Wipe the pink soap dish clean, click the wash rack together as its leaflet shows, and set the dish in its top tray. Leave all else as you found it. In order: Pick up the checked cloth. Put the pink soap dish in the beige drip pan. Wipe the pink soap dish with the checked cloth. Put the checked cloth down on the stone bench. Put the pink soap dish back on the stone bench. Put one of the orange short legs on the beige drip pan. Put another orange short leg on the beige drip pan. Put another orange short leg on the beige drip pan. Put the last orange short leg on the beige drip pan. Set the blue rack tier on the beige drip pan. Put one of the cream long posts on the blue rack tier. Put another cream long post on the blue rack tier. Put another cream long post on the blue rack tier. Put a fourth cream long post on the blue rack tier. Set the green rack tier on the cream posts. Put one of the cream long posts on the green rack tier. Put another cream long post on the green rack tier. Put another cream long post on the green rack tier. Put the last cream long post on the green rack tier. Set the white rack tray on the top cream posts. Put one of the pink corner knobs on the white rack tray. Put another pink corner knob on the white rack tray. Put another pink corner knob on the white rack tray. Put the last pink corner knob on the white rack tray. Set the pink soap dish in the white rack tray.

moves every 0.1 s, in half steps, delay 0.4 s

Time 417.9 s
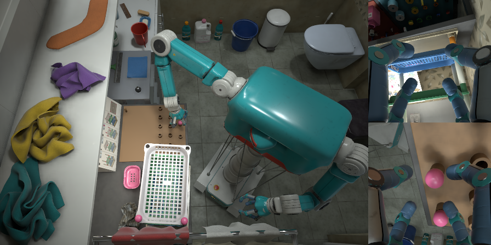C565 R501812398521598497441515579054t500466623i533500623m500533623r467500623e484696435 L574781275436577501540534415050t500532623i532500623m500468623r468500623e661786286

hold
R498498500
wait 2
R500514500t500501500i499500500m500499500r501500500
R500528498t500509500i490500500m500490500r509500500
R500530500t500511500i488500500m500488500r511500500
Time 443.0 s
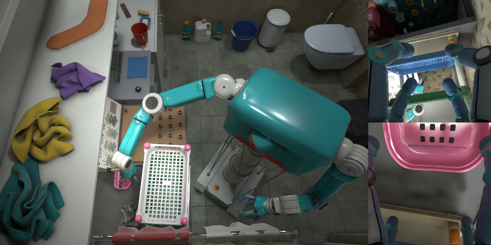C565 R437814318501599490566507575126t500427623i573500623m500573623r427500623e473733379 L574783274436577501540534415050t500532623i532500623m500468623r468500623e661788286

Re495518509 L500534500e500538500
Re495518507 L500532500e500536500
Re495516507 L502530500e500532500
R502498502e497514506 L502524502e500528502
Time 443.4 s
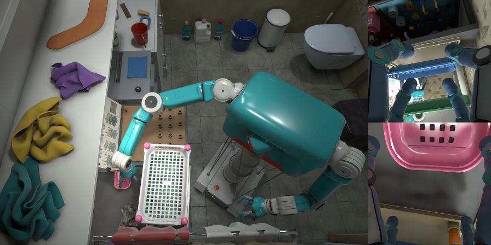C565 R436814318501599490566507575126t500427623i573500623m500573623r427500623e471736381 L574791275436577501540534415050t500532623i532500623m500468623r468500623e661796286

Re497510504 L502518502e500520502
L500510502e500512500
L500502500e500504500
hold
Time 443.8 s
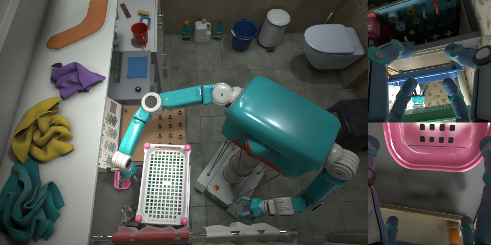C565 R437814318501599490566507575126t500427623i573500623m500573623r427500623e470740383 L574799274436577501540534415050t500532623i532500623m500468623r468500623e661804286

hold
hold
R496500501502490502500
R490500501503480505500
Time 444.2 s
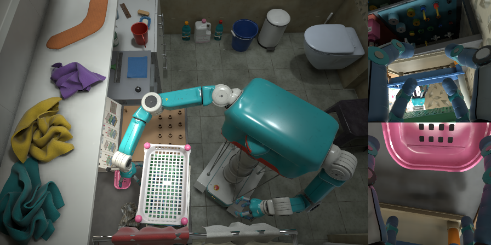C565 R436814318501599490566507575126t500427623i573500623m500573623r427500623e470741384 L574801274436577501540534415050t500532623i532500623m500468623r468500623e661807286

R486498500503474505500
R482498501503470505500
R482500501503468507500
R482500499503466507500
R482500499503468505500
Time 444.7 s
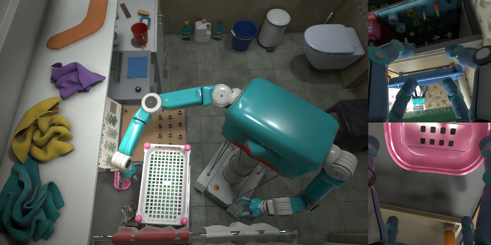C565 R435815318501600491560507580126t500427623i573500623m500573623r427500623e470741383 L574801274436577501540534415050t500532623i532500623m500468623r468500623e661806286

R482500501503468505500
R482500501503466507500
R482500501501466506500
R482500501501468506500
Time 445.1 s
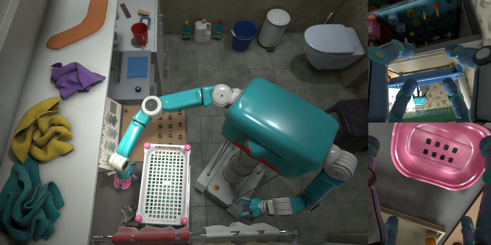C565 R431815318499600494539506592126t500427623i573500623m500573623r427500623e470742379 L574801274436577501540534415050t500532623i532500623m500468623r468500623e661806286

R482500499503470505500
R486498500503474505500
R490498501501480504500
hold
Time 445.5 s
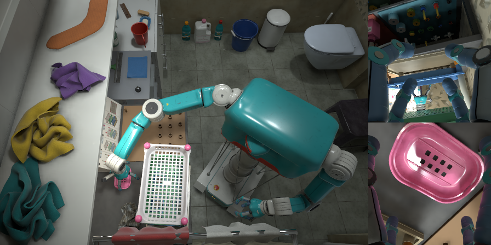C565 R427815318496600495517505598126t500427623i573500623m500573623r427500623e471743376 L574801274436577501540534415050t500532623i532500623m500468623r468500623e661806286

hold
R500496500500500500500
hold
hold
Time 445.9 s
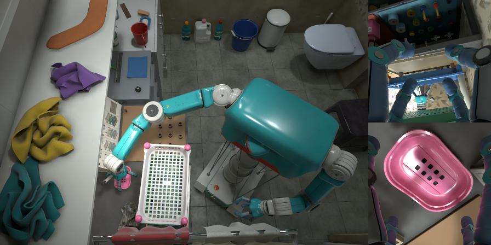C565 R423816318494600496495503600126t500427623i573500623m500573623r427500623e472743373 L574801274436577501540534415050t500532623i532500623m500468623r468500623e661806286

R502508502500502498500
R504518503503502496500
R504528501
R502532500
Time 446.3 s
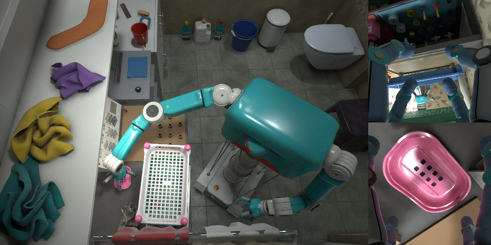C565 R423816318494600496493503600126t500427623i573500623m500573623r427500623e472743373 L574801274436577501540534415050t500532623i532500623m500468623r468500623e661806286

R500528502
R500522502
R500510500
R502502500
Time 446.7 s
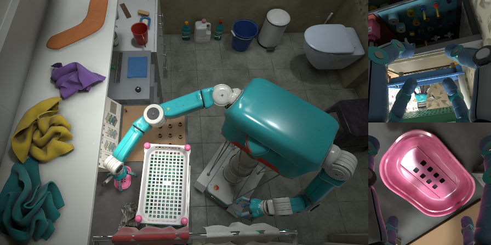C565 R423820318496600497494502600126t500427623i573500623m500573623r427500623e473746371 L574801274436577501540534415050t500532623i532500623m500468623r468500623e661806286

hold
hold
Rt500505500i496500500m500495500r505500500
R500500500t500506500i495500500m500494500
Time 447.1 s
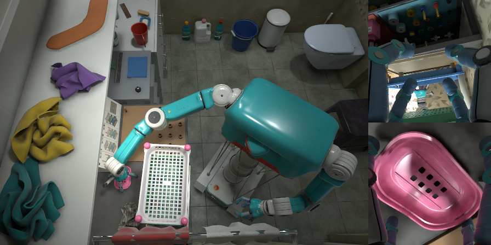C565 R423825318495600498494502600126t500427623i573500623m500573623r427500623e474749368 L574801274436577501540534415050t500532623i532500623m500468623r468500623e661806286

Rt500505500i495500500m500495500r505500500
R502498500t500504500i496500500r505500500
Rt500499500i496500500m500501500r505500500
Ri496500500r505500500
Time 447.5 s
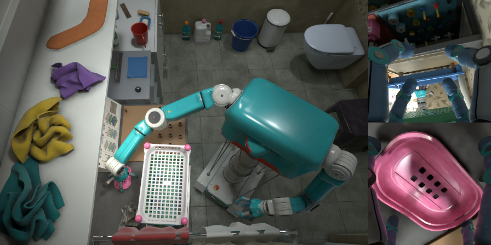C565 R423825318495600497494502600126t500428623i571500623m500572623r429500623e474749368 L574801274436577501540534415050t500532623i532500623m500468623r468500623e661806286

Ri496500500r504500500
Ri496500500r504500500
Ri496500500r504500500
Ri496500500r505500500
Ri496500500r505500500
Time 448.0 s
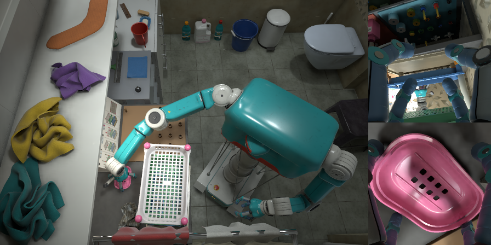C565 R423825318495600497494502600125t500431623i563500624m500569623r438500623e474749368 L574801274436577501540534415050t500532623i532500623m500468623r468500623e661806286

Ri496500500r505500500
Ri496500500r505500500
Ri496500500r505500500
Ri496500500r505500500
Ri496500500r505500500
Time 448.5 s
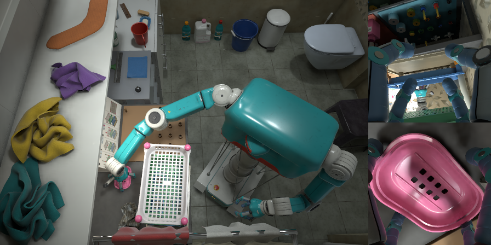C565 R423825318495600497494502600125t500431623i557500623m500569623r445500623e474749368 L574801274436577501540534415050t500532623i532500623m500468623r468500623e661806286

Ri496500500r505500500
Ri496500500r505500500
Ri495500500r505500500
Ri495500500r505500500
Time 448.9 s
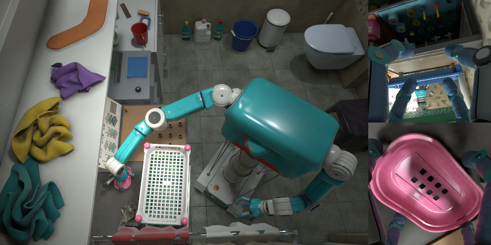C565 R423825318495600497494502600125t500431623i553500623m500569623r450500623e474749368 L574801274436577501540534415050t500532623i532500623m500468623r468500623e661806286

Rt500501501i499500500m500498501r501500500
Rt500513501i491500499m500488503r509500499
Rt500519502i482500498m500479504r518500497
R500494502t500523502i475500496m500472504r525500495
R502490502t500521502m500472503
R504480501m500473503
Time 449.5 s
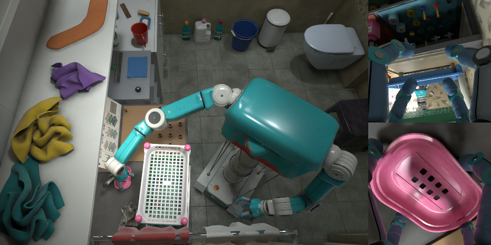C565 R423825318495600497494502600125t500431623i549500623m500569623r454500623e474749368 L574801274436577501540534415050t500532623i532500623m500468623r468500623e661806286

R506470501
R509460507m500475503
R512456518
R516452541
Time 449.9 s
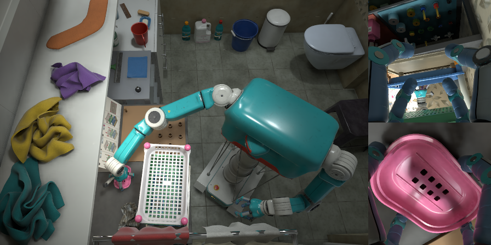C565 R423824318495600497494502600118t500434623i547500623m500566623r456500623e474748369 L574801274436577501540534415050t500532623i532500623m500468623r468500623e661806286

R521450564
R522448582500502500500
R526446589
R532440585
